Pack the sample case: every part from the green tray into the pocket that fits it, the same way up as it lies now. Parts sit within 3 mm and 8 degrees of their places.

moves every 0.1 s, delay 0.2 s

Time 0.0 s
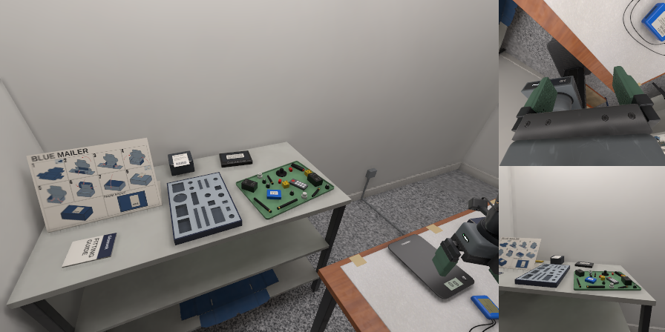C533 R613610317500600500598500480094e556543257 E513534

hold
B501500503
B503500512
B505500524
B507500535
B510500545
R499500501 B512501555
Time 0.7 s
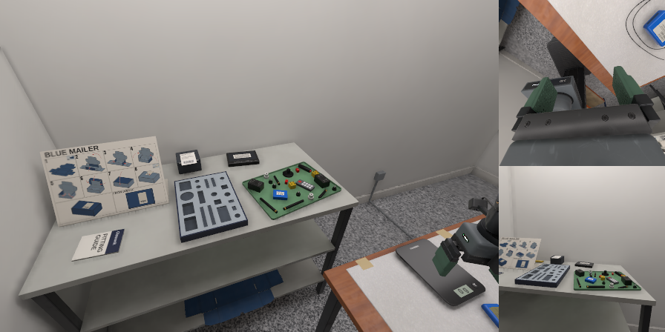C533 R613610317500600500598500479094e557543257 E513534

B514501563
B516501568
B517501572
B517501575
B517501576
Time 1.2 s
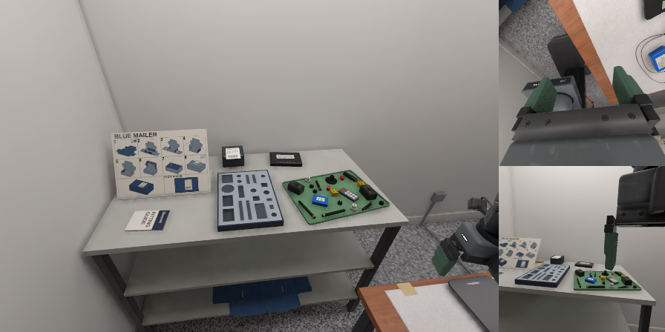C533 R613610317500600500598500479094e557543256 E513534

B517501575
B517501574
B515501570
B514501564
B513501555
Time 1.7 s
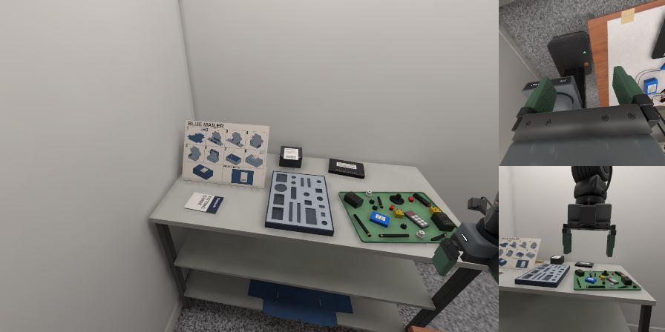C533 R613610317500600500598500479094e557543256 E513534

B511501546
B508501536
B506501525
B503500514
R501500499 B503500504
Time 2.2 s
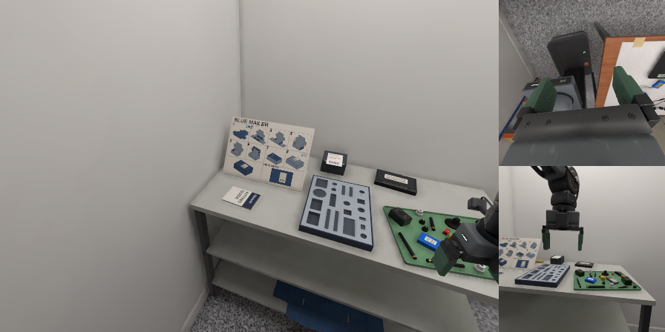C533 R613610317500600500598500479094e557543257 E513534

B510500496
B521500489
R501501503 B533500483
B544499478
B552499474
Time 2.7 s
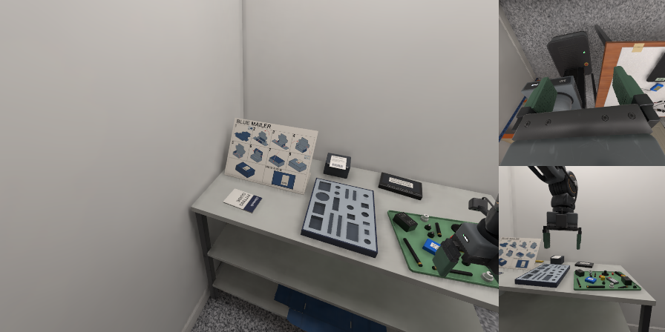C533 R613610317500600500598500479094e556543255 E513534

B558499473
B561499472
B561498471
B560498471
B556499476
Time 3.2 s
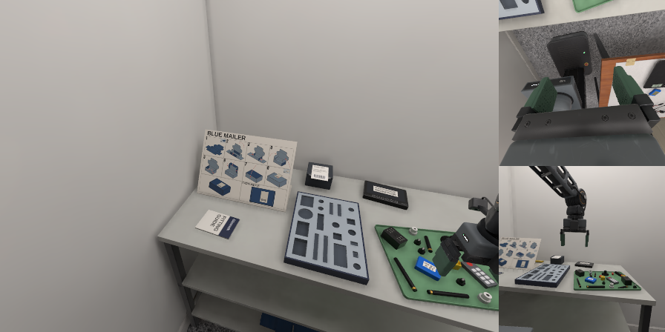C533 R613610317500600500598500479094e556543254 E513534

R500500499 B548499480
B538499482
B528500487
B516500495
hold
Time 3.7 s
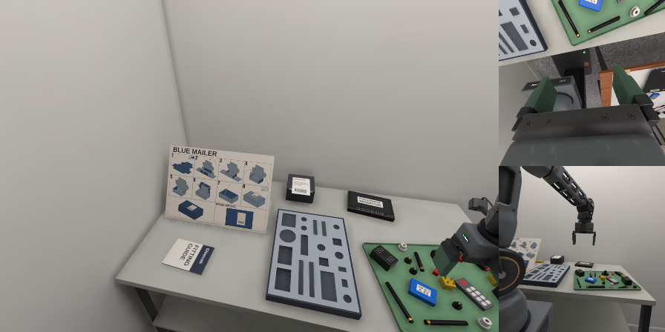C533 R613610317500600500598500479094e556543255 E513534

hold
hold
hold
hold
hold
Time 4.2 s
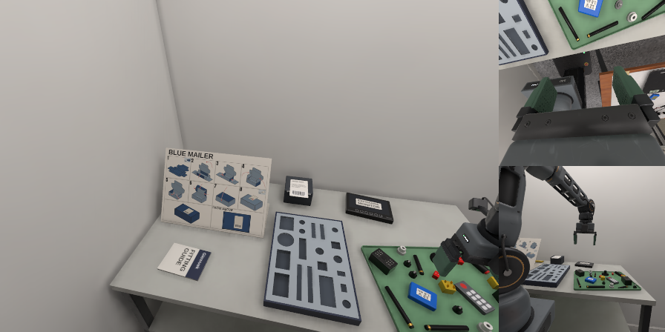C533 R613610317500600500598500479094e556543257 E513534

E493503
E471514
E439530
E410544
E396550
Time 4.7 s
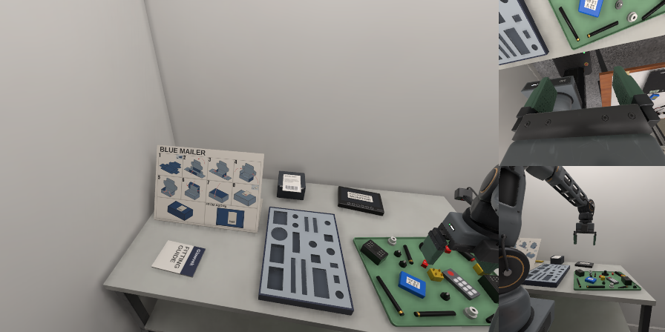C535 R607609325500600500599500486094e554542261 E509536

E401548
E426536
hold
hold
hold
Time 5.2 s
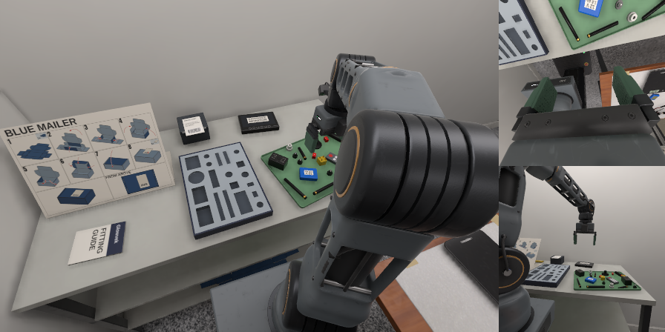C549 R550605365500600500594500534094e534537284 E481549

hold
hold
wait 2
R506504504500500500460
R514510508500500500460
R524518515500501500460
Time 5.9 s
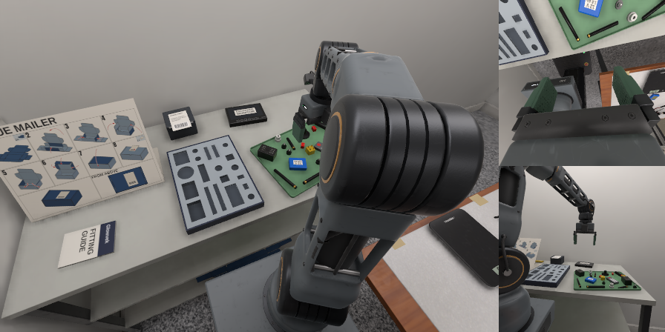C550 R546605367500600500593500538094e532537285 E479550

R532524520
R538528523500501500500
R539530524500502500460
R538531524500502499460
R537533523501501499462
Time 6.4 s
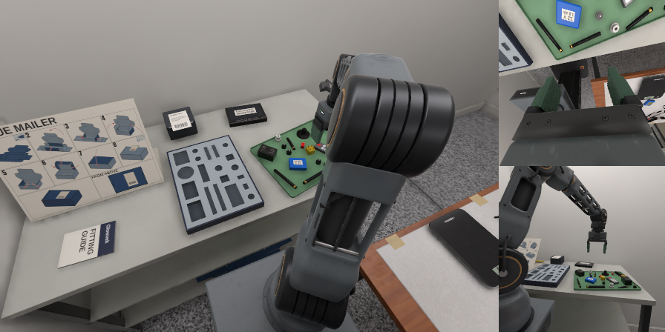C550 R562617377499600499593501536074e537540299 E479550

R534537521501501500500
R529539518
R520536513500501499500
R511531507
R504522503
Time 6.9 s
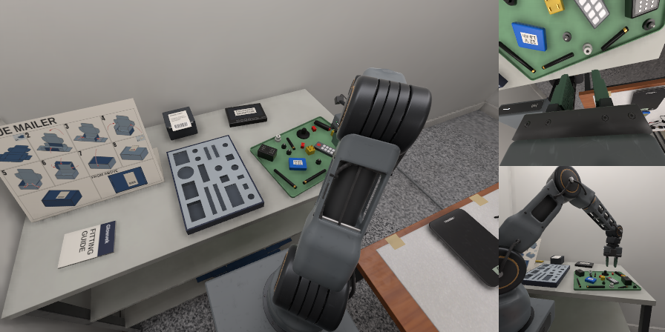C550 R580637389499600499594501534031e548551317 E479550

R501514501
R500508500
R500504500
R500502500
hold
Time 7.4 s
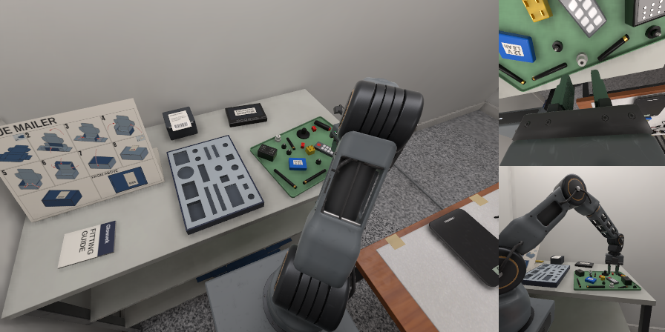C550 R582646390500600499594500533031e551556322 E479550

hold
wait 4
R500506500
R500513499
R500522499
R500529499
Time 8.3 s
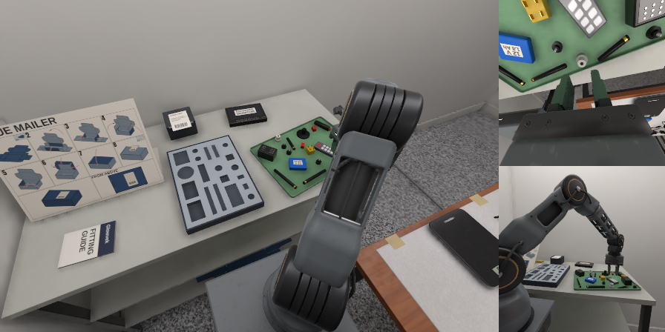C550 R582647390500600500594500533031e552556323 E479550

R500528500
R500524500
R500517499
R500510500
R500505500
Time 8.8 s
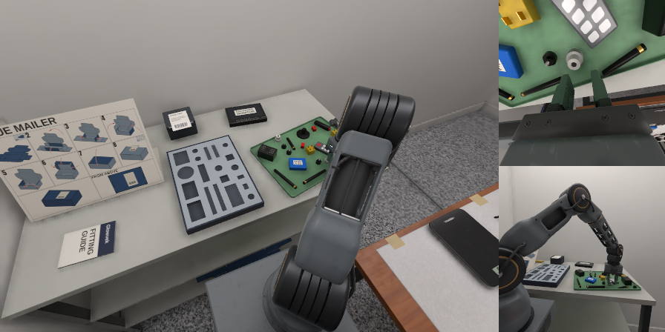C550 R582661390500600499594500533031e554561328 E479550

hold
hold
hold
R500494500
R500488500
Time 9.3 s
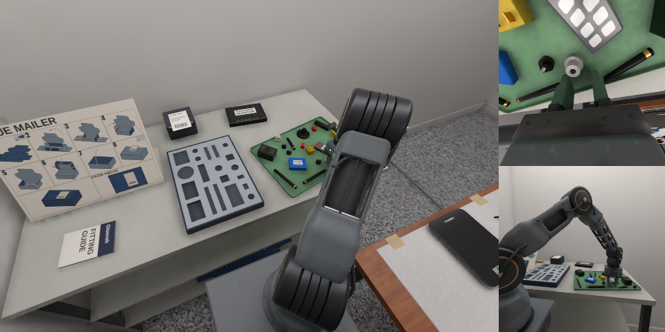C550 R582664390500600499594500533031e554562329 E479550

R500485500
R500485500
R500488500
R500492500
R500495500
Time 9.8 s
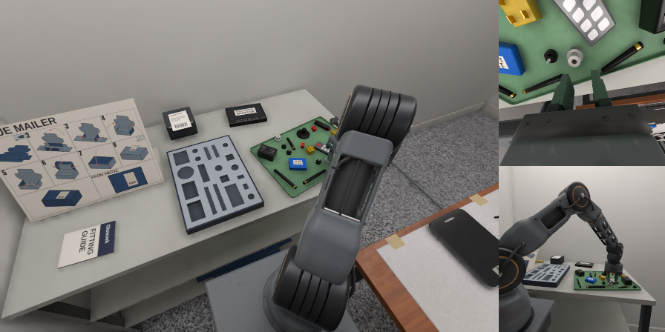C550 R582657390500600500594500533031e553560326 E479550

R500497500
hold
hold
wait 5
R498501504500509500500
R495502508500518500500
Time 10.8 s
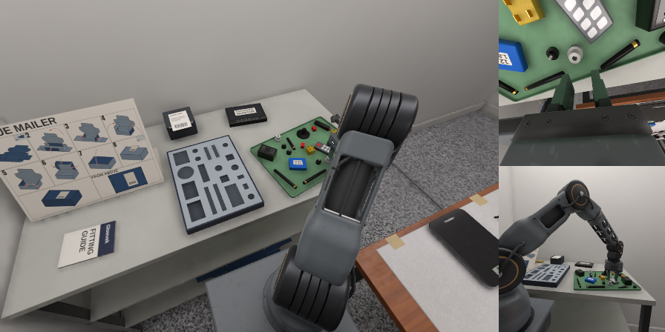C550 R582655389500600499594500533031e553559325 E479550

R493503512500525500500
R493505513500529500500
R494511511501525500500
R496516507501517500500
R498516503500508500500
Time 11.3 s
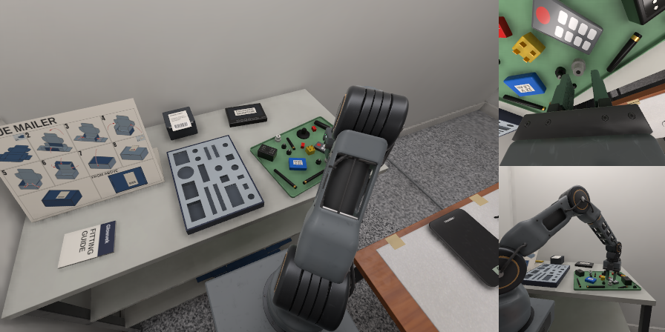C550 R579657395500600500600500493031e552561328 E479550

R500512501500502500500
R500506500
hold
hold
R500500500
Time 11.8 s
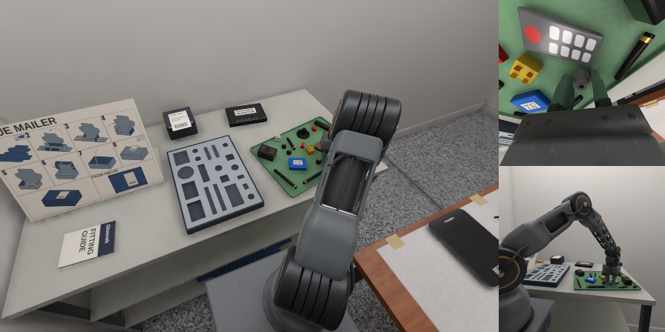C550 R578664396500600500598500481031e553565332 E479550

R500500500500500500469
hold
hold
hold
hold
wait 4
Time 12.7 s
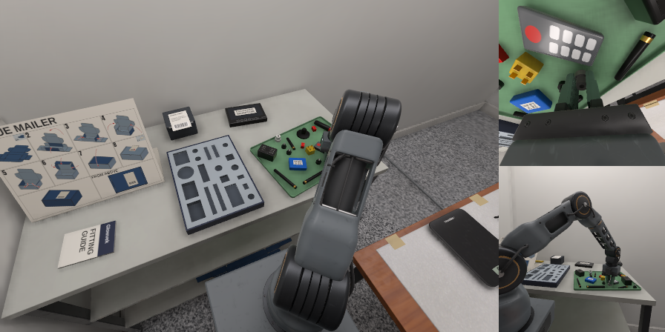C550 R578664396500600500598500481016e553565332 E479550

hold
R500498500
R500491500
R498484500
R490476499
R479472497
R465480495500499500500
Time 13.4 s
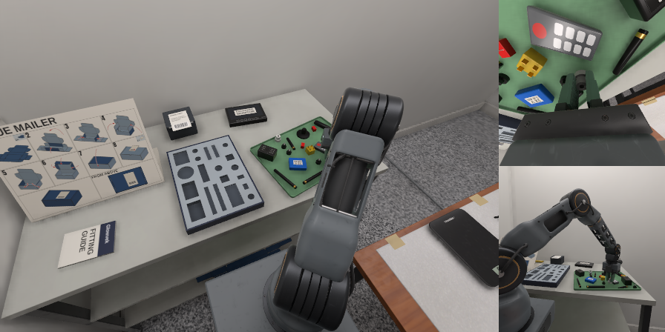C550 R577659396500600500598500481016e552563330 E479550

R454492494
R449499493499499500500
R448500493
R449500493500498501500
R449500493
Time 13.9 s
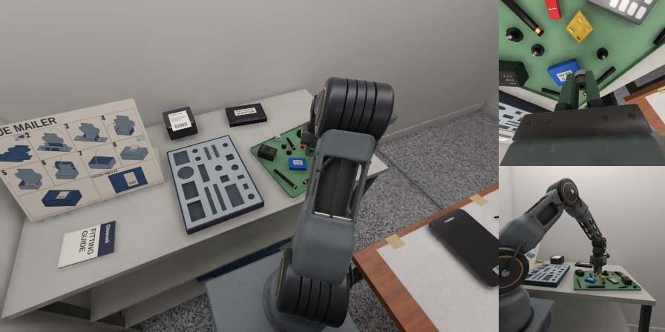C550 R555652393500600500599499483016e542555325 E479550

R449500493500499500500
R450500494500498500500
R450500493
R449500493500499501500
R449500493500498501500
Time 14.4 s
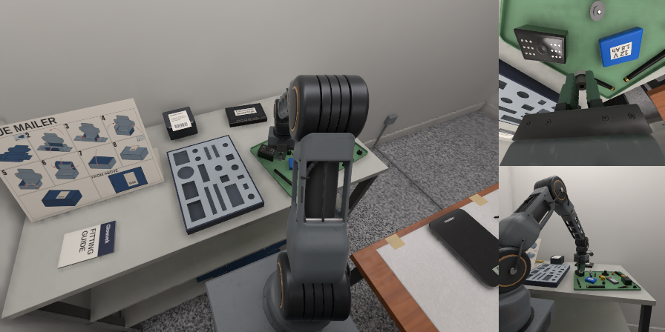C550 R526652388501600500599499486016e530551321 E479550

R450500494
R452500494500499500500
R455501494
R464502495
R475503497
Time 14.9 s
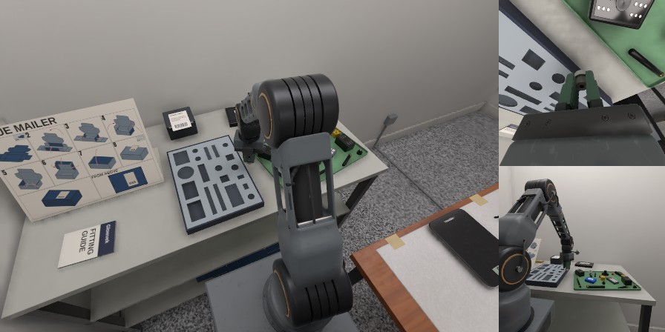C550 R499652384501600500599499488016e519551320 E479550

R485504498
R492504499
R497503500
R499502500
R499502500
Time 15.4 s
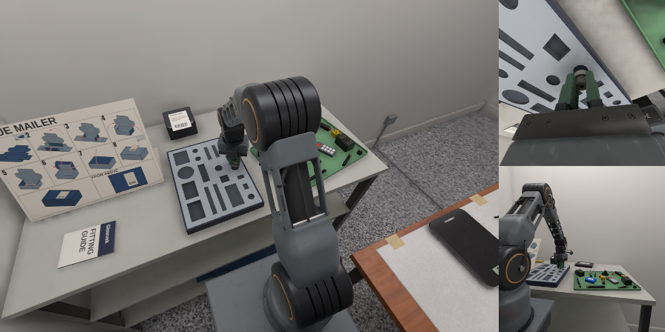C550 R488654383500600500599500488016e513553320 E479550

hold
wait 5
R500501500
R500503500
R500505499
R500506499
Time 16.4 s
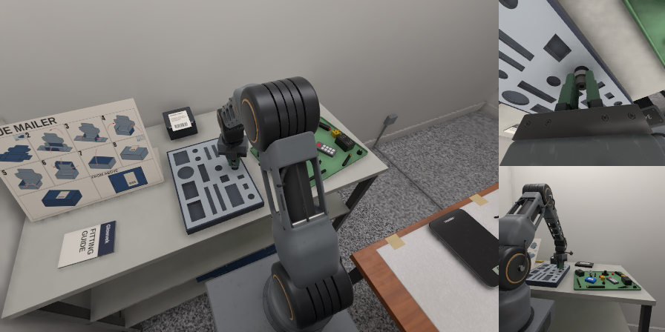C550 R488655383500600500599500488016e513553321 E479550

R500506499
R500506500
R500505500
R500505500
R500505500
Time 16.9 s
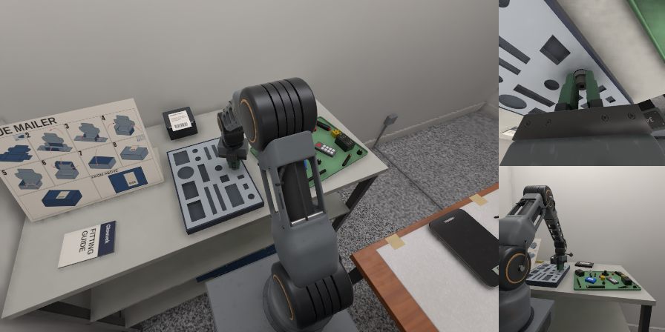C550 R488658383500600500599500488016e512554322 E479550

R500504500
hold
hold
R500500500500499500511
hold
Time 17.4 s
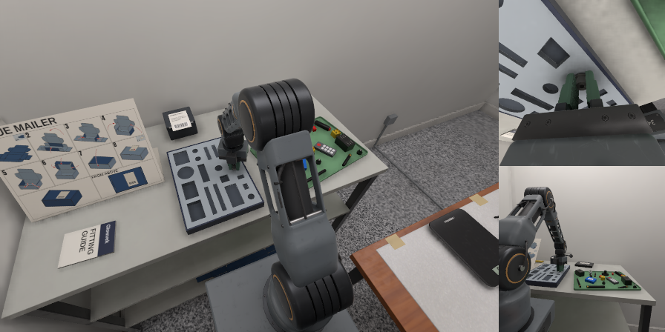C550 R488660383500600500599500488016e512555323 E479550

hold
hold
hold
hold
R500497500
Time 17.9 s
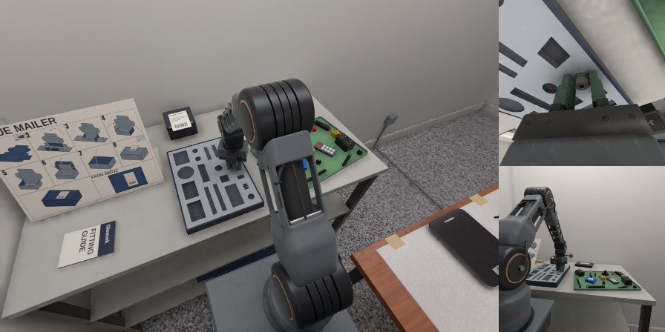C550 R488660383500600500599500489027e512555323 E479550

R500490500
R506486504
R519486512500498500500
R531489520500494500500
R539495525500490500500
R542499527500488500500
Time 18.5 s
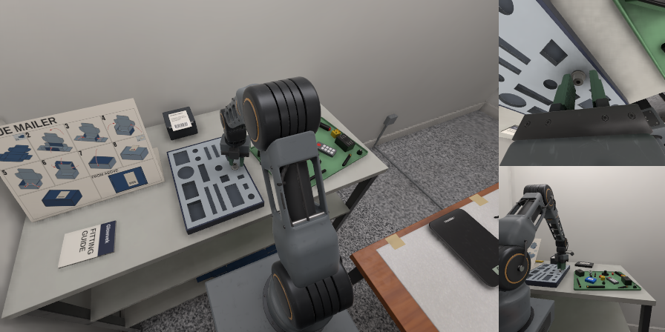C550 R492655385500600500600500490027e514553322 E479550

R542500528500487500500
R541500527500486500500
R542500527500485500500
R541500527500486500500
R539500526500489499500
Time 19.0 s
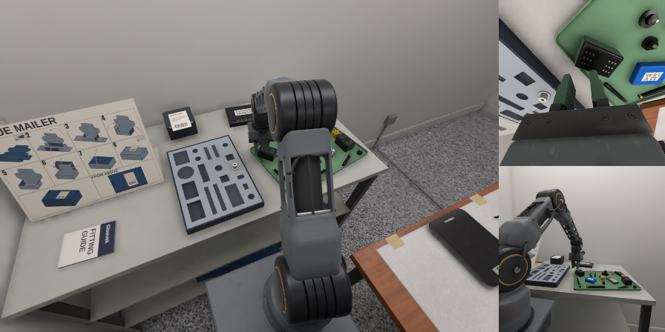C550 R514653400499600500599501514027e524558329 E479550

R533501522501492499500
R525502516501495500500
R517502511500497500500
R511503507
R506503504
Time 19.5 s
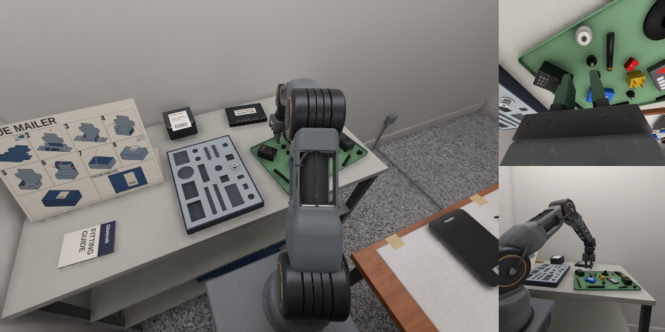C550 R533654413499600500595501533027e532566337 E479550

R503503502
hold
R500501500
hold
R500501500
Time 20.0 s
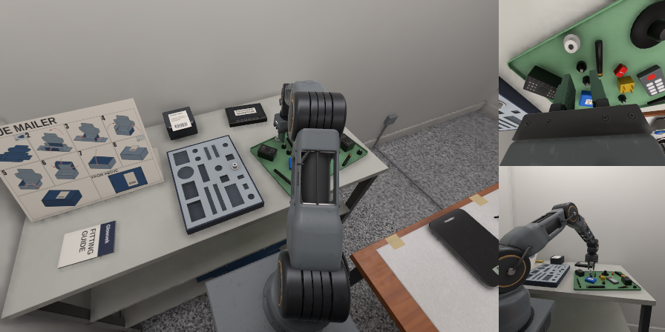C550 R537655415499600500594501534027e533569339 E479550

hold
hold
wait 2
R500505500
R500510499
R500516499
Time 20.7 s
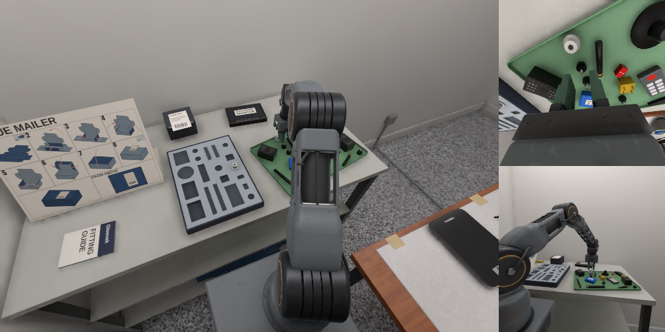C550 R537656415499600500594501534027e533569339 E479550

R500518500
R500515500
R500509500
R500504500
hold
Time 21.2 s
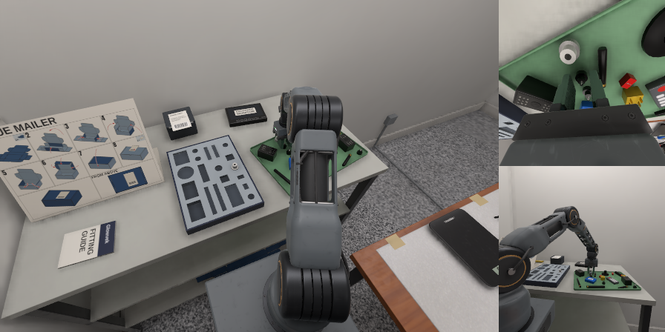C550 R537664415499600500594501534027e534572341 E479550

hold
hold
R500500500500500500473
hold
hold
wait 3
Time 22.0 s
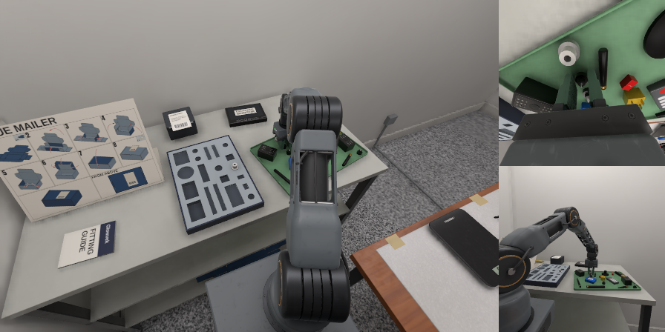C550 R537664415499600500594501534017e534573342 E479550

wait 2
R500499500
hold
R499495500
R499488500
R492479500
